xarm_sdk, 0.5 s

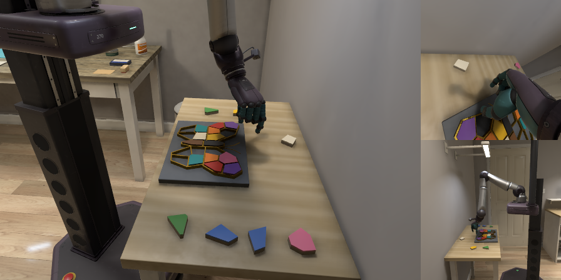R 470 157 69, 0 0 -100, 85 -52 0, 35, tips 15 12 124, 15 82 126, 6 43 74, -10 41 64, -22 39 58. Base. Camera 614 -515 444, -31 78 -54, 93 38 2
arm.set_servo_cartesian([469.8, 157.0, 69.3, -179.9, 0.1, 58.6])
arm.set_gripper_position(310)
arm.move_thumb(15.0, 12.5, 124.4)
arm.move_index(15.0, 81.6, 125.7)
arm.move_middle(6.3, 43.4, 73.5)
arm.move_ring(-10.1, 40.6, 63.7)
arm.move_little(-21.5, 39.1, 58.2)
base.move(0.0, 0.0, 0.0)

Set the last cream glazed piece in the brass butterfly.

arm.set_servo_cartesian([581.4, 214.1, 43.9, -180.1, -0.1, 75.2])
arm.set_gripper_position(308)
arm.move_thumb(14.4, 11.8, 124.4)
arm.move_index(15.0, 81.7, 125.7)
arm.move_middle(6.3, 44.1, 73.2)
arm.move_ring(-10.1, 40.6, 65.0)
arm.move_little(-21.6, 39.3, 59.6)
